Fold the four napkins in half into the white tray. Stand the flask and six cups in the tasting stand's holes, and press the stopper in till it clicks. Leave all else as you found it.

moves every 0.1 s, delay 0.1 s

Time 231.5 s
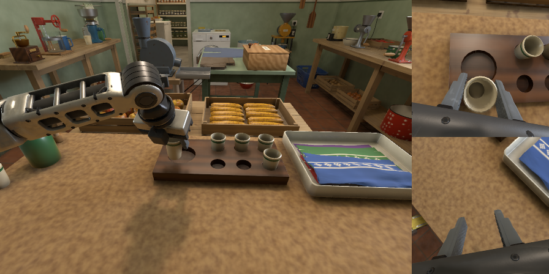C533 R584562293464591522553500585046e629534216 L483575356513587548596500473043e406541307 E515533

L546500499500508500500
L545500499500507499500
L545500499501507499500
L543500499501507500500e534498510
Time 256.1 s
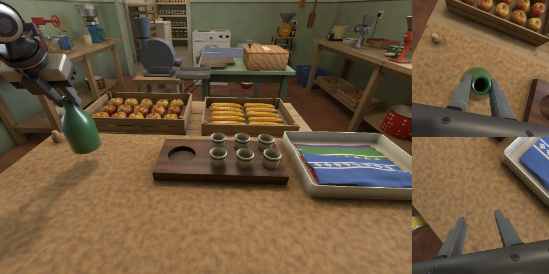C533 R584562293464591522553500585046e629533216 L416551366496587550600500509029e383534282 E515533

L534499499500505500500
L533499499500505500500
L533499499500505500500
L534499499501505500500e511496513
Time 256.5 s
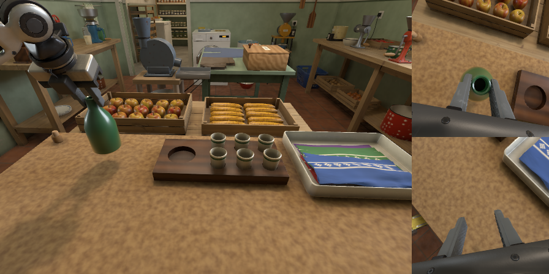C533 R584562293464591522553500585046e629533216 L431551366499587550600500501029e387534289 E515533

L534499500501505500500
L533498500500505500500
L533499499500505500500
L533499499500505499500
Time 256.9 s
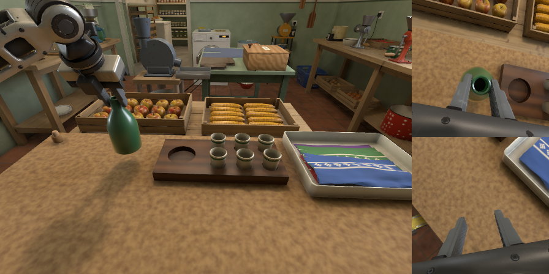C533 R584562293464591522553500585046e629533216 L446551366503587550600500494029e392533295 E515533

L533499499500505499500
L533499499500505500500
L533499499500505500500
L533498499500505500500
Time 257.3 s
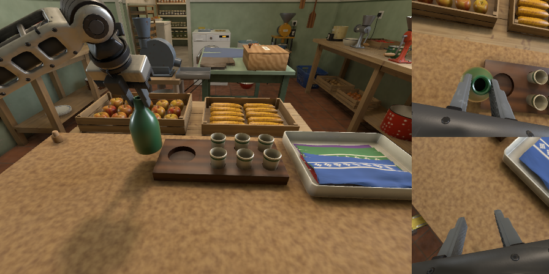C533 R584562293464591522553500585046e629533216 L460551365507587550599500486029e400533302 E515533

L531498499501505500500
L529499499501504500500
L526500500500504500500e515497509
L522501500500503500500e513495507
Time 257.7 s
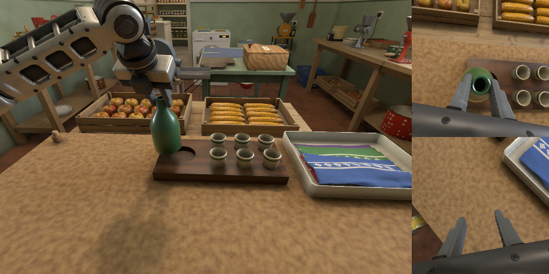C533 R584562293464591522553500585046e629534216 L474551365511586549598500479029e408532308 E515533

L518502499500503500500
L515503499
L511503500500502500500
L506506500
